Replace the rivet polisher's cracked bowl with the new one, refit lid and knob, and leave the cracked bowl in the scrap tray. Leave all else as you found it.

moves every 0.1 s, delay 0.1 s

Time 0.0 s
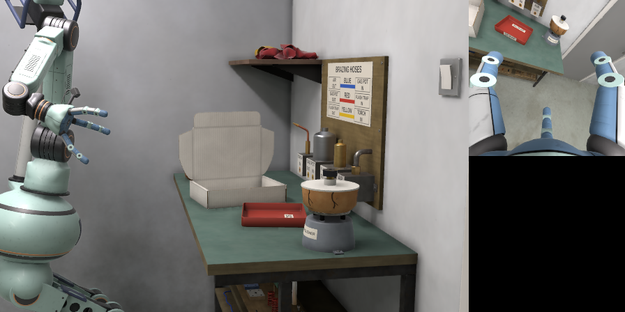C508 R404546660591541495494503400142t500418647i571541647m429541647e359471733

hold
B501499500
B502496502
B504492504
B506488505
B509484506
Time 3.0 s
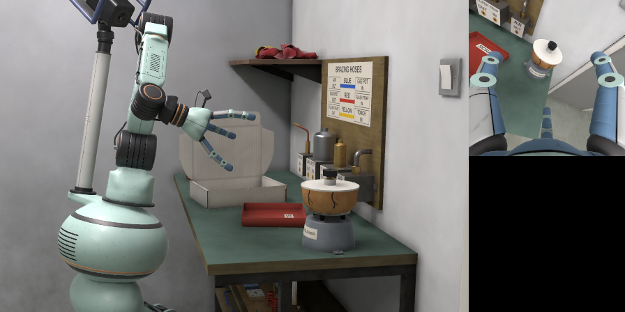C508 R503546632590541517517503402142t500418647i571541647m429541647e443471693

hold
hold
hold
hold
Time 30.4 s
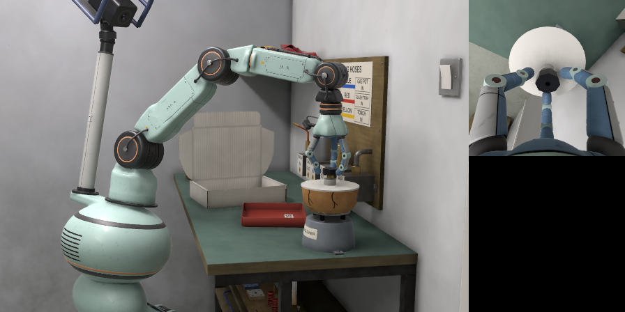C508 R564566638500600500600500494048t500468647i528516646m473516646e489497683

R500500500501555500500
R500500500501555500500
R500500500501554500500
R500500500501555500500
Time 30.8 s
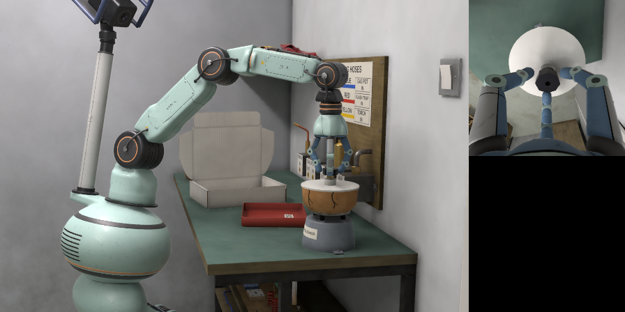C508 R564566638500600500563500422048t500468647i528516646m473516646e489497682

R500500500501556500500
R500500500500556501500
R500500500500555501500
R500500500501554500500
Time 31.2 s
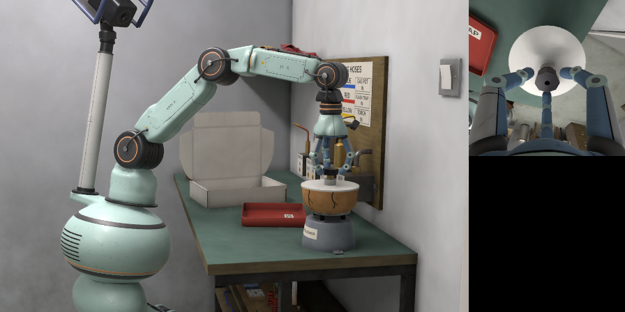C508 R564566638500600500474500403048t500468647i528516646m473516646e489497682

R500500500501555500500
R500500500500556500500
R500500500500555500500
R500499500500555500500
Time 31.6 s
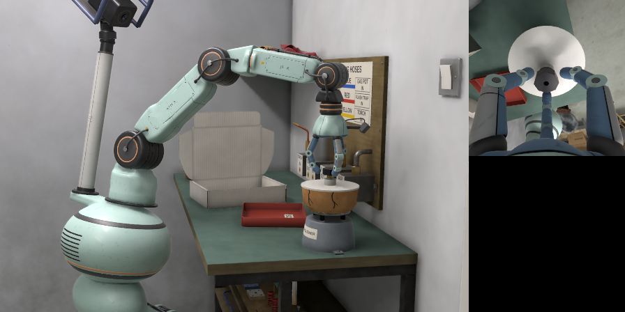C508 R564566638500600500415500447048t500468647i528516646m473516646e489497682

R500500500501554500500
R500500500501553500500
R500500500500545500500
R500500500500535500500
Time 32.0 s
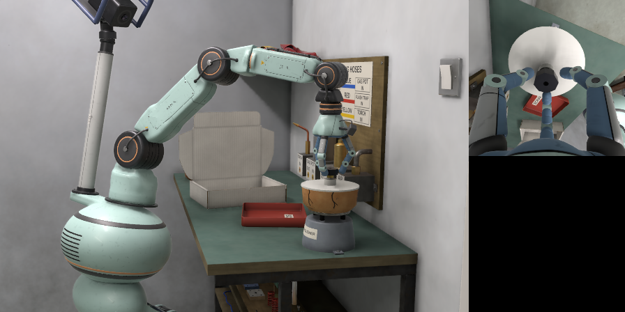C508 R564566638501600500402501520048t500468647i528516646m473516646e489497683

R500500500500520500500
hold
R500500500500501501500
hold
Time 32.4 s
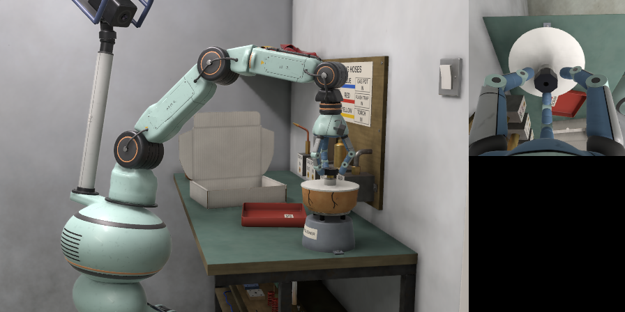C508 R564566638500600500407500537048t500468647i528516646m473516646e489497683

hold
Rt500506500i495497500m505497500
Rt500512500i490494500m510494500
Ri490494500
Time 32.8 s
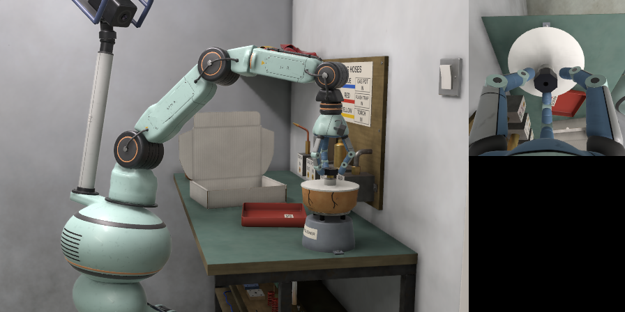C508 R564566638500600500407500537039t500473647i524514647m477513646e489497682

Rt500507497i491495497m509495497
Rt500519489i478487486m523486485
Rt500530481i466480473m535479472
R500500500500498500500t500525487i472484481m529483480
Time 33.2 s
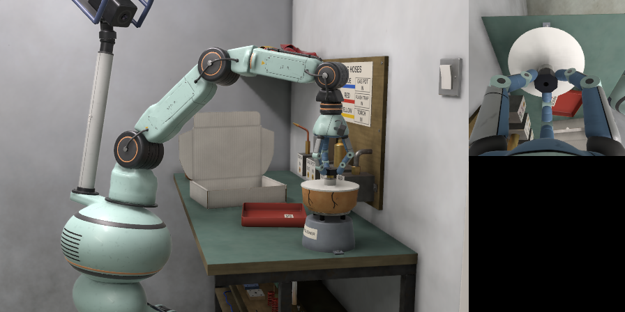C508 R564567638500600500407500537032t500475646i520511645m479512646e489497682

R500499500500486499500t500522489i475487484m526484483
R500499500500472499500m527484483
R500499501500458500500
R500498501499449500500
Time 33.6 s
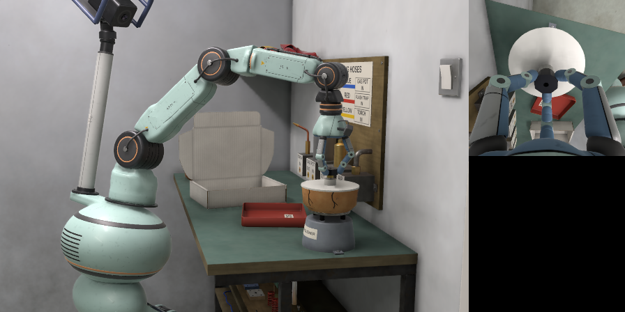C508 R564567638500600501400500498033t500475646i521512645m479512646e489497682

R499498501499447500500t500525487i471484481m530482479
R499498501499445500500t500528484i468482477m534480475
R499498501500444500500t500531482i465481473m536478471
R499498501500444499500
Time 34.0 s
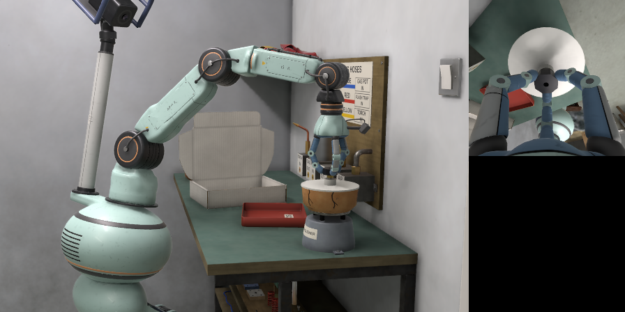C508 R565567638500600500433500426032t500476645i521511645m479513645e490497682

R498498500499445499500i464481473
R498497500499445500500
R498497500499444500500
R498497500500445500500
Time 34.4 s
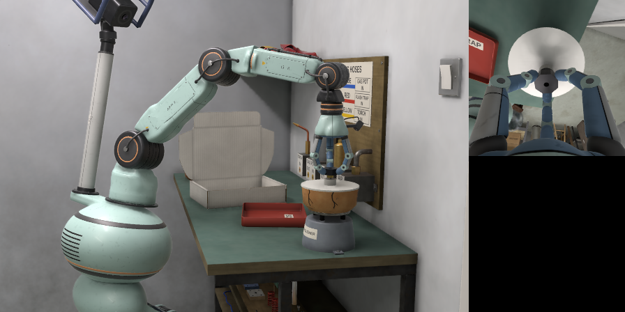C508 R565567638500600500511500401032t500476645i521511645m479513645e489497682

R498497500500446500500
R498497500499445499500
R498497499499444499500
R498497499499445500500i464482473m535476472
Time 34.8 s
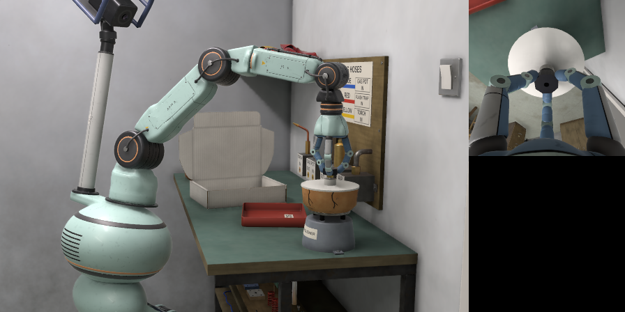C508 R565566639501600500581500441032t500476645i521511645m479513645e489497682

R498496499499445500500
R498496499499445500500
R499496498499446500500
R499496498500445499500
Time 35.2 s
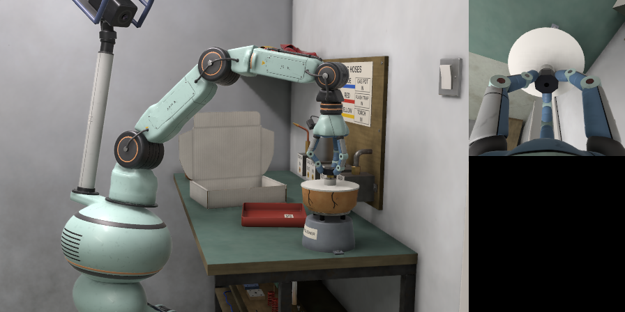C508 R565566639500600500598500521032t500476645i520512645m479513645e490497683

R499496498500445499500
R499496498499444499500
R500496499499446499500m536476471
R500496499499445500500
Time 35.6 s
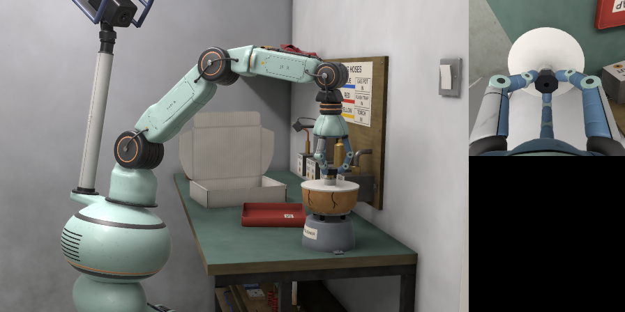C508 R564566639500600501550499586032t500476645i520512645m479512646e489497682

R500496499499445500500
R500495499499445499500
R500495499499446499500
R500495500499446499500
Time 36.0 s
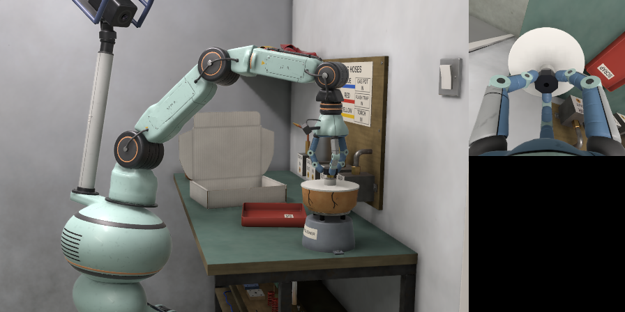C508 R564566638500600500470500595032t500476645i520512645m478512646e489497682

R500497500500454500500
R500501500500465500500
R500501500500481500500
hold
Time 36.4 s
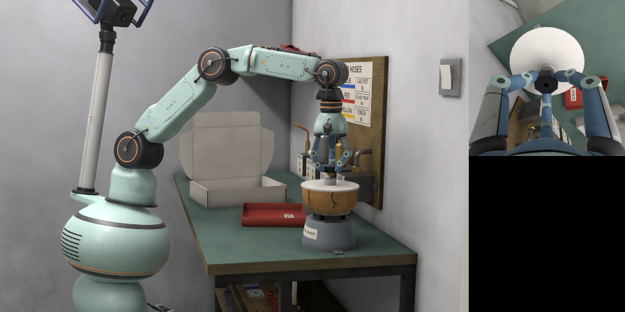C508 R564565638500600500426500567032t500476645i519512645m478512646e489497682

Rt500528485i468482477m534478473
Rt500522489i474486484m528481480
R500499500t500521490i476487485m527481481
R500494500
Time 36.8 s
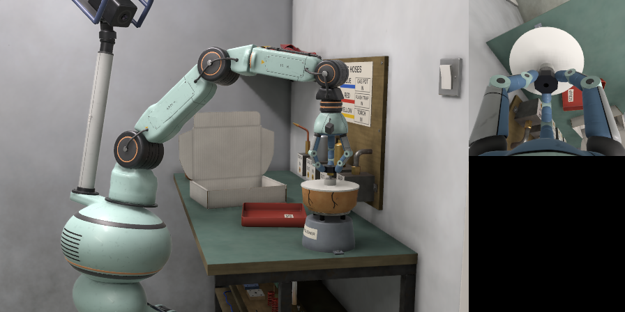C508 R564565638500600500426500567033t500476645i519512645m477512646e489497682

R499488500
R498486499500501500500
R497488498500502500500
R491493495500506500500
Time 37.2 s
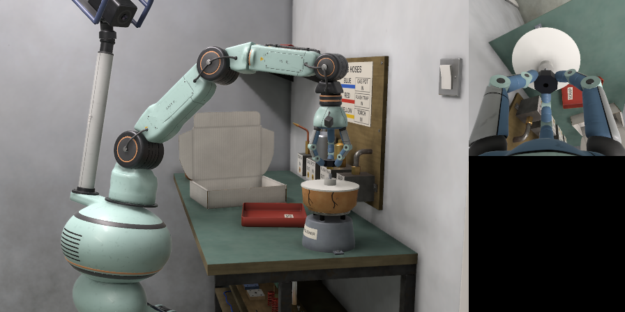C508 R563559638500600500428500569033t500476645i519512645m477511646e488496682

R486497492500511500500
R481500490500515500500
R477503488500518500500
R476505488500518500500t499521490i477486486m529483481
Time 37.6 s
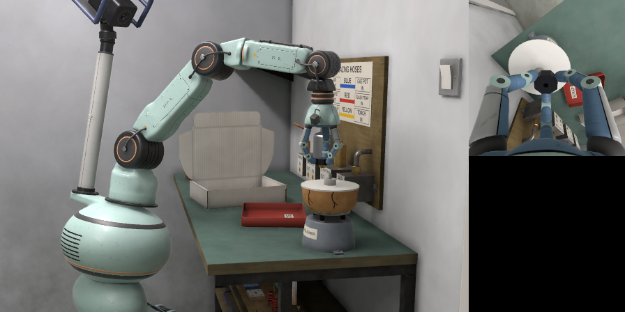C508 R554560633501600500446500584033t500476645i519512645m477511646e483492683

R476506488500519501500
R477507488500519501500t499523489i475485485m530482479
R477508487500518500500t499522489i476486485m529482480
R477508488500518500500t499521490i477487486m528482481
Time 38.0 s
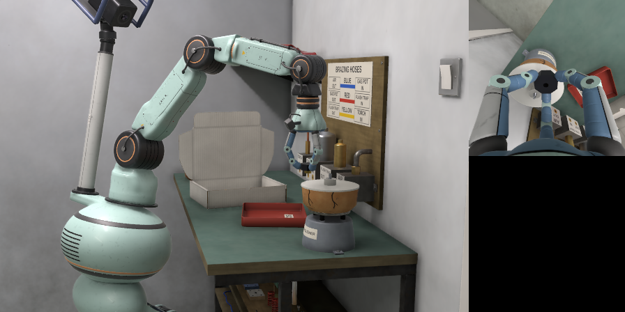C508 R545563628501600500468500595032t500476645i520512645m478512645e478488683

R477509488500518500500t499521490
R477511488500518500500
R478513488500519501500
R480518489500519501500
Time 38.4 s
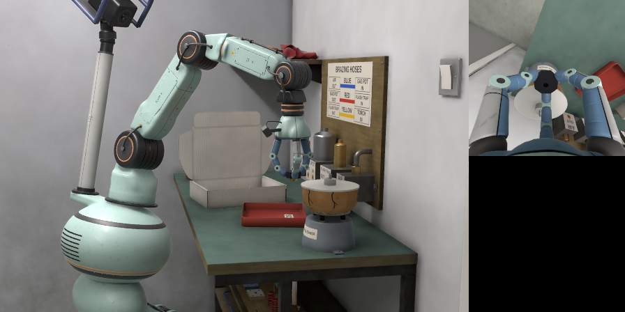C508 R534569622500600500500500600033t500475645i520512645m478512645e474485682

R482523490500518500500
R484526492500518500500
R485528493500519500500t499521490m529482481
R489530496500519500500t499521490i477486487
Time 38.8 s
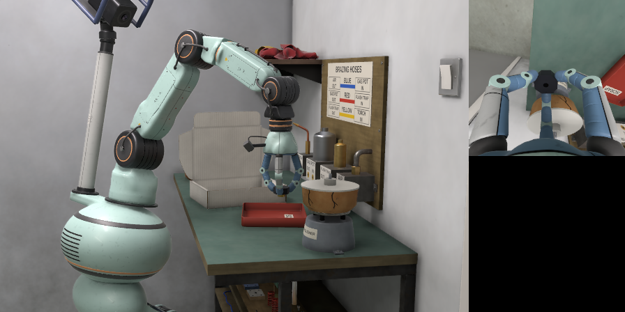C508 R527581619501600500528500596033t500475645i520512645m478512646e473485680

R493533498500518500500t499521490
R497535500500518501500t499525487i474484483m532481476
R499539502500519501500t499524488i474485484m531481477
R501542503500518500500t499523489i475486485m530481479
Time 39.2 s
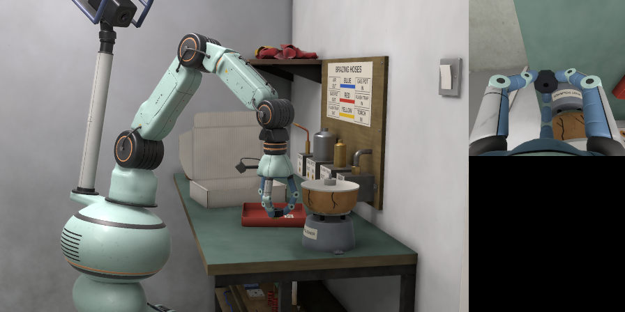C508 R526595619500600500551500586032t500476645i520512645m478512645e477489677

R502543503500517500500t499526486i471484481m533479475
R501535503500512500500t499529484i468482478m536478471
R501528502500507499500t499530483i467481476m538477469
R500520501t499530483
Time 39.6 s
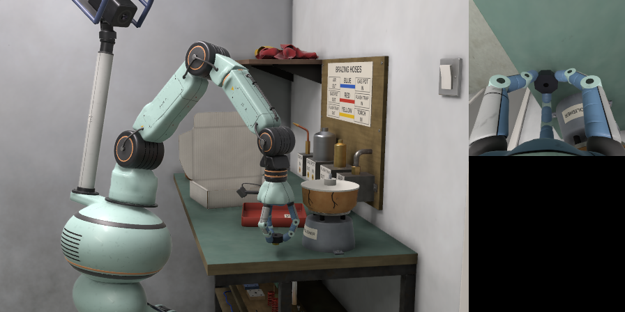C508 R526611620500600500566500575032t500476645i520511645m478512645e482494673

R500513500t499525487i472484482m533479475
Rt499521490i477488487m528482480
R500501500t499521490
Rt499521490
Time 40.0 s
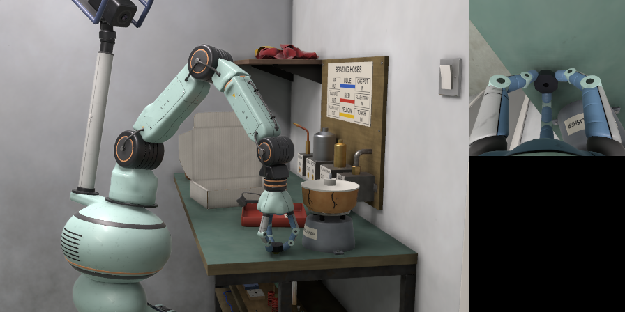C508 R526614621501600500566499575032t500476645i520512645m478512645e483496672

Rt499521490i477487487
Rt499518492i481489490m524485485
Rt500506498i493496497m509494496
Rt500499500i501500500m499500500
Rt500497500i502501500m498501500
Rt500496500i503502500m497501500
hold
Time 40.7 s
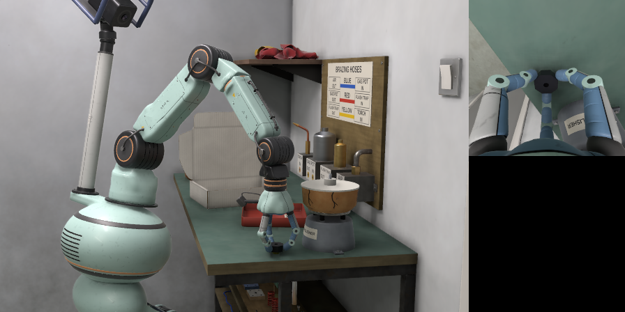C508 R526614621501600500566499575039t500472646i523513645m475514645e483496672

Rt500499500m499501500
Rt500499500i503501500m499501500
Rt500498501i503502501m499501501
Rm498501501
Ri502501501
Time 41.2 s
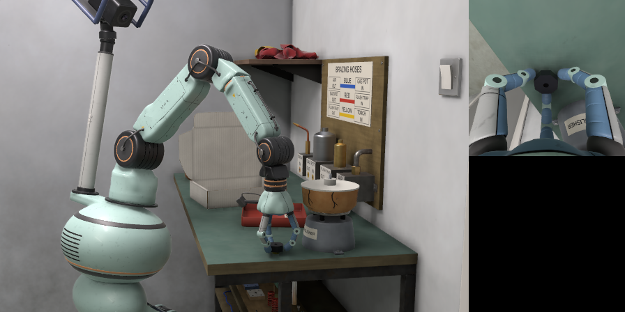C508 R526614620501600500566499575046t500469647i527516646m473515646e483496672

Rt500499500m499501500
hold
R500499500
R500494500
R500487500
R500475499500497500500
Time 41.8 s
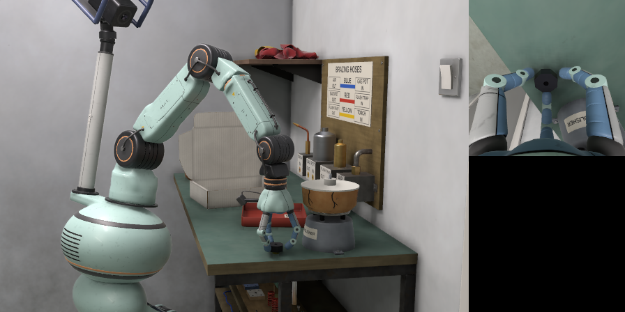C508 R526611620501600500566499575047t500468647i527516646m472516646e482494673

R499465499500492500500
R499458499500487500500
R499455498500484501500
R501456498500482501500
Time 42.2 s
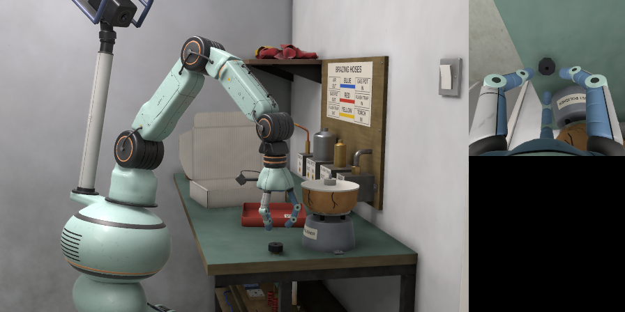C508 R526594620500600500552500585047t500468647i527516646m472516646e476488677

R503459500500482500500
R505464502500482500500
R509466504500482500500
R514470507500482500500
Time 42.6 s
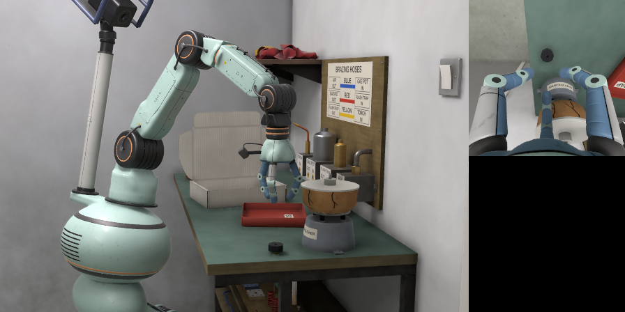C508 R528577620501600500527500596047t500468647i527516646m472516646e473485681

R517474510500482500500
R521475512500482500500
R525476514500482500500
R527478516500482500500
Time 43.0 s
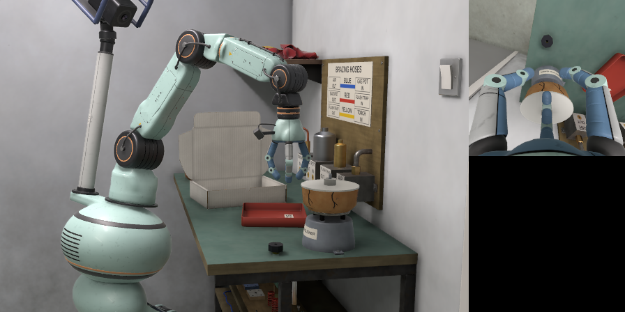C508 R538565625500600500499500600047t500468647i527516646m472516646e474485683

R526481517500482500500
R526485516500482500500
R527491514500482500500
R526498512500482500500
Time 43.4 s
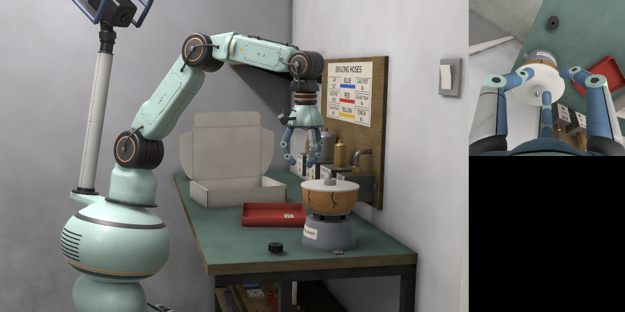C508 R549559632500600500472500596047t500468647i527516646m472516646e479488684

R525503511501482499500
R525507511501482499500
R523511509500483500500
R519515507500486500500
